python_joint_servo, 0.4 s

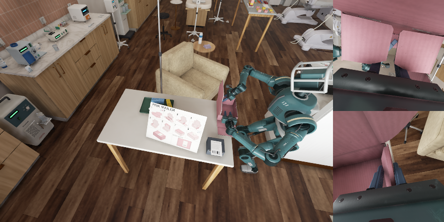R joints 88 40 -87 117 -123 85 -102, 502 -128 891, 55 -1 -84, -1 -100 0, 26. L joints 70 51 -81 96 -22 46 -90, 472 59 921, -1 -98 -18, 100 -1 3, 31. Torso joints 287. Base. Camera 826 972 1929, 13 -63 -76, -98 -19 0
right.servo_j([1.532, 0.699, -1.521, 2.033, -2.150, 1.478, -1.783])
right.gripper.move(0.026)
left.servo_j([1.219, 0.891, -1.421, 1.670, -0.385, 0.798, -1.563])
left.gripper.move(0.031)
torso.move(0.287)
base.move(0.000, 0.000, 0.000)

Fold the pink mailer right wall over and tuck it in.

right.servo_j([1.532, 0.724, -1.520, 2.032, -2.146, 1.471, -1.804])
right.gripper.move(0.000)
left.servo_j([1.194, 0.882, -1.422, 1.649, -0.376, 0.809, -1.583])
left.gripper.move(0.034)
